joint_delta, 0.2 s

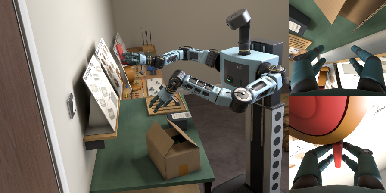R joints 115 92 -110 120 -16 -45 40, 577 -461 1244, 92 -28 27, 12 86 49, 16, tips 19 -15 130, 19 17 130, -19 16 130, -19 -16 130. L joints 78 11 -58 71 80 -75 -108, 587 -79 1062, 21 -60 -77, 94 33 0, 64, tips 19 40 131, 19 -40 131, -19 -40 131, -19 40 131. Torso joints 676. Base. Camera 1364 1324 1756, -42 -83 -37, -87 48 -11

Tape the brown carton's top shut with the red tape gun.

R501500501501503499499485t500519491i500470484m500470483r500530483 L500501500502500500501499t500500500i500500500m500500500r500499500 B507551482
